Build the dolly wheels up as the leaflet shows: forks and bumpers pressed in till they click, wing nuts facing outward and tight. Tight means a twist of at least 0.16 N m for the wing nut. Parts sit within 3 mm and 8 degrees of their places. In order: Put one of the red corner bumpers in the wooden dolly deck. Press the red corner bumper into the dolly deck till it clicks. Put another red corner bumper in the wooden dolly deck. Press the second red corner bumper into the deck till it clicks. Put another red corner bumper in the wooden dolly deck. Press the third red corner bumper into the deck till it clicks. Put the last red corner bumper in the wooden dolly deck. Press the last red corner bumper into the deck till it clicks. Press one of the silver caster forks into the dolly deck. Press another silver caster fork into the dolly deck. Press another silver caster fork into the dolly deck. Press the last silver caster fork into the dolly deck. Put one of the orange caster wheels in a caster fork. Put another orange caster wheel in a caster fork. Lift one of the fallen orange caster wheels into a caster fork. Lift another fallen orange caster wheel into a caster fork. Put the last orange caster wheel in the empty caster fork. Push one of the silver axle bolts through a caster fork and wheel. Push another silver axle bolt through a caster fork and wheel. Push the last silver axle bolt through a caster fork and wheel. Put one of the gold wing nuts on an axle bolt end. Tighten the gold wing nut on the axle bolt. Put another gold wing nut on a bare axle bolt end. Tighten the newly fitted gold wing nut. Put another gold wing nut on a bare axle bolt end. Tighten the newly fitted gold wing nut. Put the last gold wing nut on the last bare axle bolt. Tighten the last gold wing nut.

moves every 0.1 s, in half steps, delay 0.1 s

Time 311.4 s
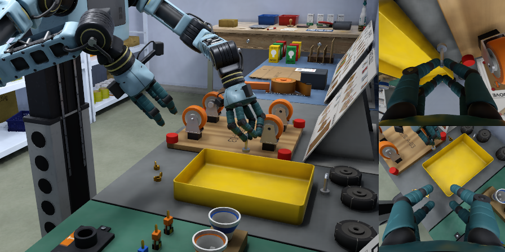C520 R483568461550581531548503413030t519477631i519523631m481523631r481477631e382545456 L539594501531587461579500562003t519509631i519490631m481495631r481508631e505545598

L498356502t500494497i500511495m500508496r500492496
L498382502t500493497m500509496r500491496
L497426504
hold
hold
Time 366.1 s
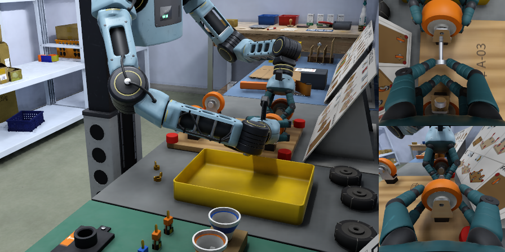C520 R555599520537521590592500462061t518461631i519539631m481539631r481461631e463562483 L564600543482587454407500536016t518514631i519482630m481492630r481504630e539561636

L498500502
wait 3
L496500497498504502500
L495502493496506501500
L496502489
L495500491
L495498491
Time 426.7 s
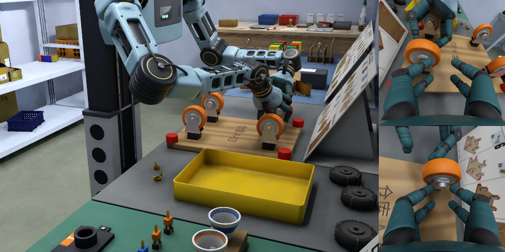C520 R567601551548572549587467464027t518478631i519522631m481521631r481478631e477555482 L566597575456549424410479538034t518525631i519475631m481475631r481525631e522568652

hold
hold
Rt500505500i500495500m500495500r500505500
hold
Ri500495500m500495500
Rt500505500i500495500m500495500r500505500
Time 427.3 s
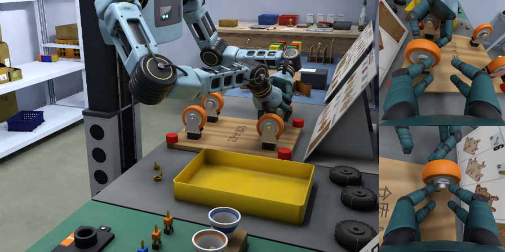C520 R567601552549572550587466464020t518482631i519518631m481518631r481482631e477555482 L566597575456549424410479538034t518525631i519475631m481475631r481525631e522568652

Rt501500500i500495500m500495500r500505500
Ri500500499m500495500r500505500
Rm500495500r500505500
Ri500501500m500495500r500505500
Rm500495500r500505500
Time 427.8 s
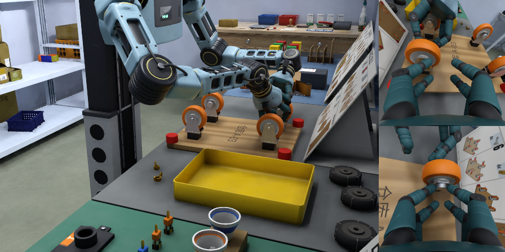C520 R567601551549572550587466464019t519482631i519517631m481512631r481487631e477555482 L566597575456549425410479538034t518525631i519475631m481475631r481525631e522568652

Rt499500500m500495500r500505500
Rm500495500r500505500
Rt500501499i500497499m500499499r500501499
Rt500512496i500482493m500485492r500515492
Rt500516494i500475489m500478487r500522487
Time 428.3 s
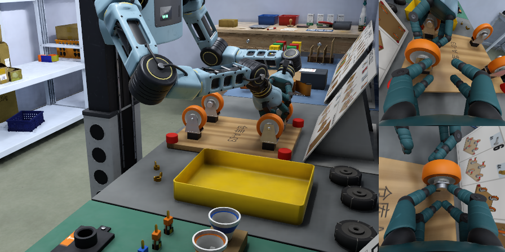C520 R567601551549572550587466464019t518482631i519518631m481507632r481493631e477555482 L566597575456549424410479538034t518525631i519475631m481475631r481525631e522568652

Rt500516494i500478490r500521488
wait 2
Rt500519491i500474486m500475484r500525484
Rt500522490i500470483m500471480r500529481
R498500502502500502500t500526487i500465478m500467475r500533476
R500500500504500513500t500528485i500462474m500464471r500536471
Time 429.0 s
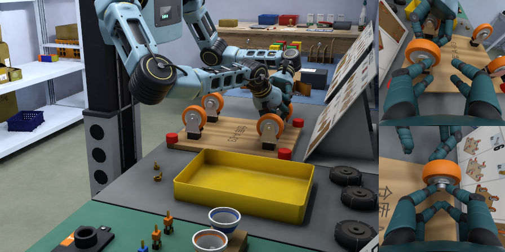C520 R567601552548572550587466464014t518484630i519514630m481505630r481495630e477555482 L566597575456549424410479538034t518525631i519475631m481475631r481525631e522568652

R500500500511502524500t500530483i500459470m500462466r500538467
R500500500513502532500
R500500500515502537500i500458469
R502502500516502539500t501527484
R503502509514500539500t500523487i500464473m500462467
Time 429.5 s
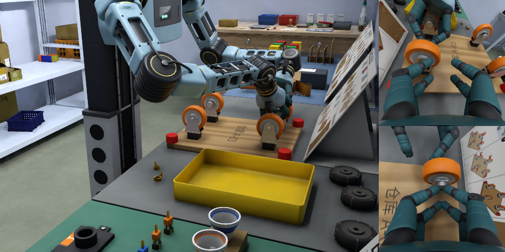C520 R567600551536575555591484462004t518490628i519510629m481504630r481495630e480554482 L566597575456549425410479538034t518525631i519475631m481475631r481525631e523568652

R501502508510500528500
hold
hold
hold
hold
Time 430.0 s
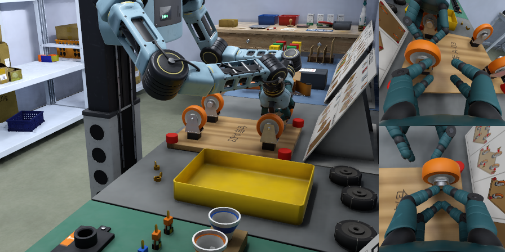C520 R567600551525576560592499461004t518489628i519509629m481504630r481495630e484553484 L566597575456549425410479538034t518525631i519475631m481475631r481525631e522568652

R497502504t501523486i500465473m500463467r500537468
R496502501t501516492i500474484m500473480r500527480
Rt501502500i500494498m500497496r500504496
R496502501t500492503i500508502m500513501r500487501
Rt500491503i500511502m500514501r500486501 Li500501501
Rt500489503i500512503r500488502
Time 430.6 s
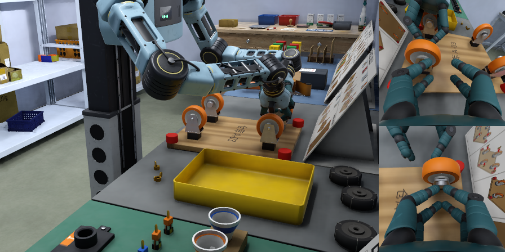C520 R566601550525576559592500462012t519485630i519513629m481512630r481488630e484553484 L566597575456549425410479538034t518525631i519475631m481475631r481525631e522568652

Rt500495501i500511502
Rt500499500i500504501
Ri500499500 Li500500499
hold
R498498502t500501500
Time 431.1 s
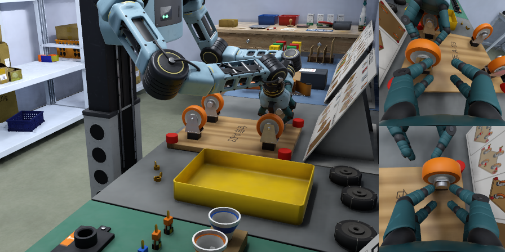C520 R566601551525577559592500462025t519480631i519521631m481519631r481482631e484553484 L566597575456549424410479538033t518525631i519476631m481475631r481525631e522568652

R499500504
R501500508
R503500509
R501500508
hold
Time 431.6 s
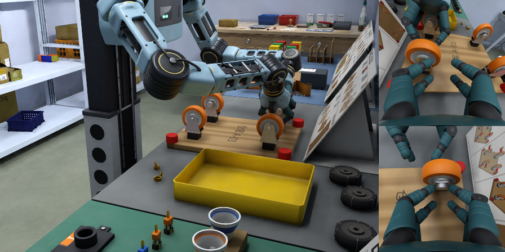C520 R567601552525577559592500462022t519481631i519519631m481519631r481482631e484553485 L566597575456549424410479538033t518525631i519475631m481475631r481525631e522568652

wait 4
Rt500501500m500499500r500501500
Rm500496500r500505500
hold
Rm500496500r500505500
Rm500496500r500505500
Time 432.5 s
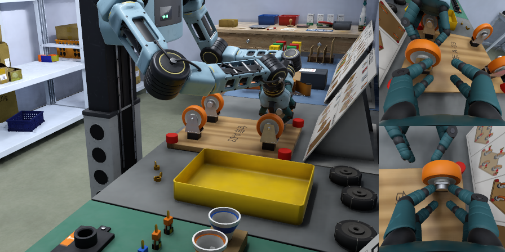C520 R567601552525577559592500462022t519481631i519519631m481516631r481485631e485553485 L566597575456549425410479538033t518525631i519475631m481475631r481525631e522568652

Rm500496500r500505500
Rm500496500r500505500
Rm500496500r500505500
Rm500496500r500505500
Rm500496500r500505500
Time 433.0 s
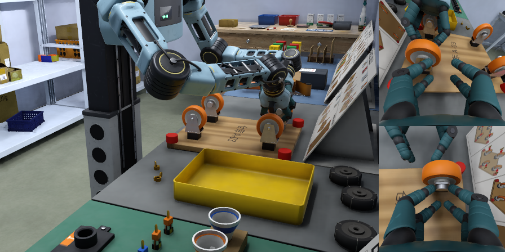C520 R567601552525577559592500462022t519481631i519519631m481511631r481492631e485553485 L566597575456549425410479538033t518525631i519475631m481475631r481525631e522568652

Rm500496500
Rm500495500
Rt500506498i500492498m500492497r500508496
Ri500491497m500492496
Rt500506498r500510495
Rt500505499i500492498m500492496
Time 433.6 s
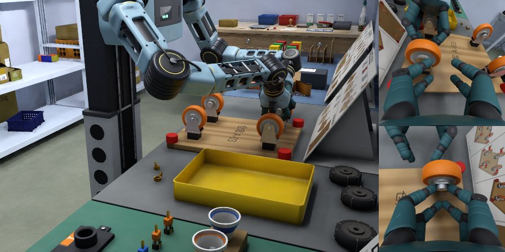C520 R567601552525577559592500462017t519484630i519517630m481507631r481495631e485553485 L566597575456549425410479538033t518525631i519475631m481475631r481525631e522568652

Rt500506498i500491497m500491495r500511495
Rt500507498i500490497m500489495r500512495
Ri500489496m500488494r500513494
Rt500508497i500487495m500487494r500514493
Rt500509497i500486495m500485493r500515492
Ri500485494m500484492r500516491
Rt500510496i500484493m500483491r500517490
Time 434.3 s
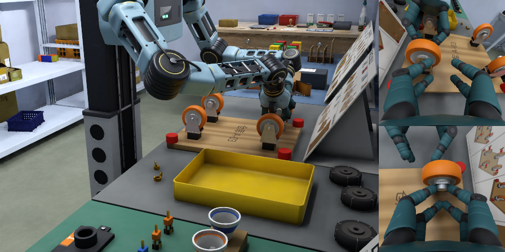C520 R567601552525577559592500462016t518485630i519516630m481507631r481496631e485553485 L566597575456549425410479538033t518525631i519475631m481475631r481525631e522568652

Rt500511496i500482493m500482491r500518490
Rm500481490r500519489
Rt500512495i500480492m500480489r500520488
Rt500513495i500479491m500479488r500521487 L493510503
Rt500514494i500478490m500478487r500523486 L491524505
Rt500515494i500477489m500476486r500524485 L496538501
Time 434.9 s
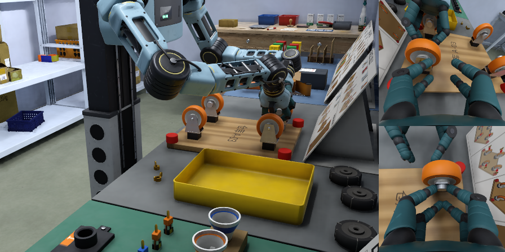C520 R567601552525577559592500462015t518485630i519516630m481507630r481496631e485553485 L566598575456549424410479538033t518525631i519476631m481475631r481525631e522568652

Rt500513495i500479491m500478488r500522487 L504548499
Ri500480491m500479488r500521487 L517544492i500498501
Rt500516493i500475488m500475485r500525484 L528534488
Rt500518492i500472486m500472482r500527481 L535516485i500493502
Rt500518491i500471484m500471481r500528480 L535498483i500491502
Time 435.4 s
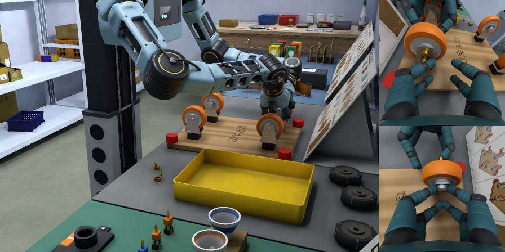C520 R567601552525577559592499461014t518485630i519516630m481507630r481497631e485553485 L568605574456548424410479539026t518525631i519483629m481475631r481525631e524568650

Rt500519491i500470484m500471480r500529479 L526480486i500486503
Ri500469483m500470479r500530478 L516464488i500482504
Rt500520490i500468482m500469478r500531477 L501452494i500479505
Rt500521489i500468481m500468477r500532476 L488446496i500477504
Ri500467480m500467476r500533475 L480450499i500479503
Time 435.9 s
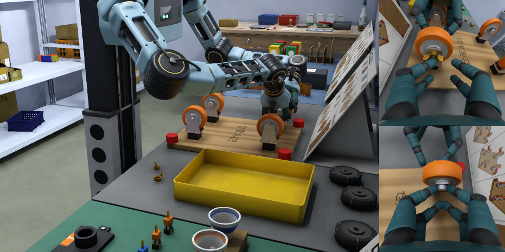C520 R567601551526577559592499461014t518486630i519516630m481506630r481497630e485553485 L572602574456550425410478538029t518525631i519479631m481475631r481525631e527567648

Rt500522488i500466479m500466475r500534473 L473458504i500485500
Ri500465478m500466474 L473470506
Rt500523488i500463477m500465473r500535471 L477480507i500497499
Rm500464472 L484484502i500503499
Rt501524487i500462476m500463471r500537469 Li500509499
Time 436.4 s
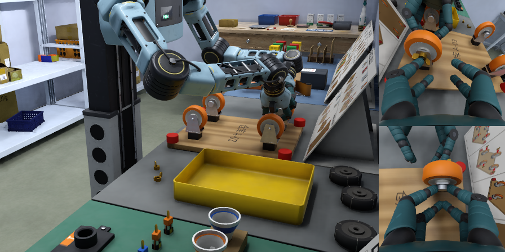C520 R567601551526576559592499461014t518486629i519516630m481506630r481497630e484553484 L567599575456551426410475537051t518525631i519458632m481475631r481525631e523568652

Ri500461475m500463470r500537468 L493484495i500514499
Rt500525486i500460474m500462469r500538467 Li500518498
Rt500526485i500459472m500461467r500539465 Li500522497
Li500525497
Li500528496
Li500531495
Li500533493
Li500536492
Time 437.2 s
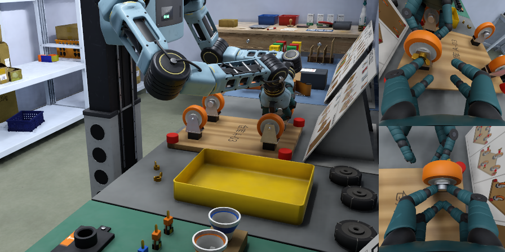C520 R567601552525576559592499461014t518486629i519516630m481506630r481497630e484553485 L567599576457550425410475536050t518525631i519459632m481475631r481525631e522568653

Li500538490
Li500540489
Li500541487
Li500543486
Li500545484
Li500546483
Li500547482
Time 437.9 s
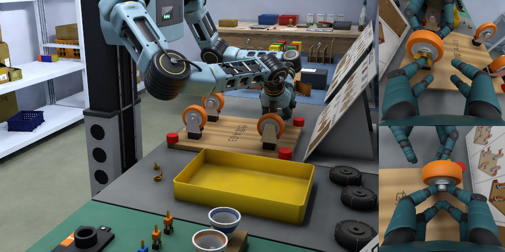C520 R567600552525576560592500462014t518486629i519515630m481506630r481497630e484553485 L568599576458550425409475535046t518525631i519462632m481475631r481525631e522568653

L491486493i500548482
L497492491i500548481
L503496490i500549480
L506500489i500547480
L508502489
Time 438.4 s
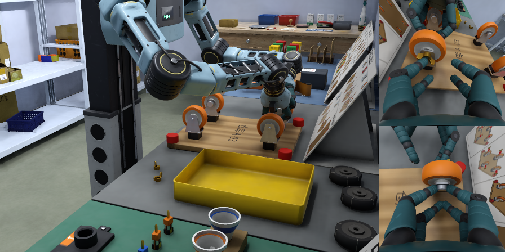C520 R567601552525576560592500462014t518486629i519515630m481506630r481497630e484553485 L569600576458550424409476535041t518525631i519468633m481475631r481525631e523568652

L507502493
L508498503i500538481
L508492515i500534482
L507480519i500531483
L506466515i500529484
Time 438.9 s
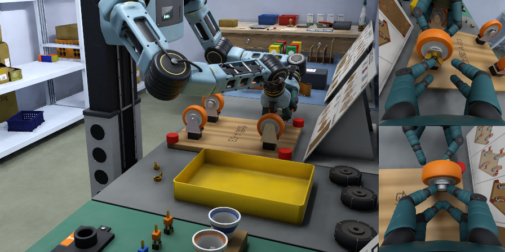C520 R567601552525576560592500462014t519486629i519515630m481506630r481497630e484554485 L572602575457549424410477537027t518525631i519481631m481475631r481525631e526567649

L505460507i500522488
Rt500527485i499459470m500461466r500539464 Li500482508
Li500471513
Li500471512
hold
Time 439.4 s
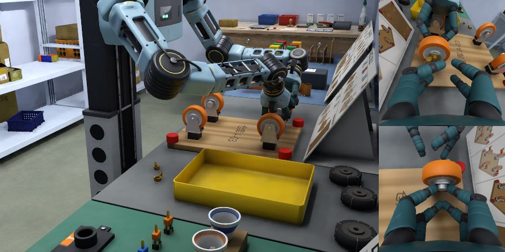C520 R567601553525577559592500462013t519486629i519516630m481506630r481497630e485554485 L573597577456549425410479538020t518525631i519488627m481475631r481525631e528566650

Li500491502
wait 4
L496498497
hold
hold
L498498498
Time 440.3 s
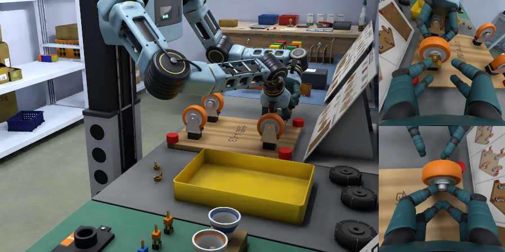C520 R567601553525577559592499462013t519486629i519516630m481506630r481497630e485554485 L573597577456549424410479538033t518525631i519476631m481475631r481525631e528566650

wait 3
Rt500519491i500468482m500469479r500530478
Rt500506498i500490496m500490495r500510495
Rt500499500i500501500m500501500r500499500
Rt500497500i500504500m500503500r500497500
Rt500496500i500505500m500504500r500496500
hold
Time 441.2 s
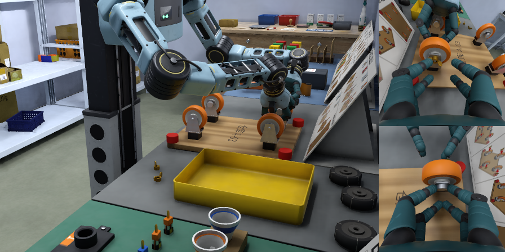C520 R567601552525577559592500462018t519484630i519518630m481509631r481495631e485553485 L574597576456549424410479538033t518525631i519476631m481475631r481525631e528566650

Ri500501500
Ri500498500m500508500r500488500
Rt500500501m500508500
R498498500i500499500
Rt500500501i500500501m500504500 L498502500
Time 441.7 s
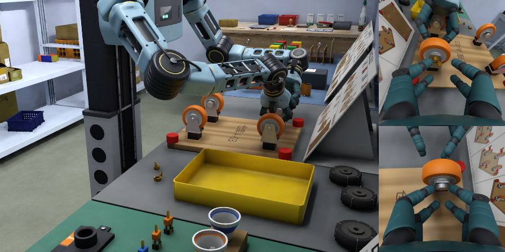C520 R567601552525577559592500462022t519481630i519520630m481515631r481486631e485553485 L574597576456549425410479538033t518525631i519476631m481475631r481525631e528566650

Rt500499501 L498516500
Rr500499500 L500530500500500498500
R500498502m500501500r500499500 L499536496
L497532491
L492520483
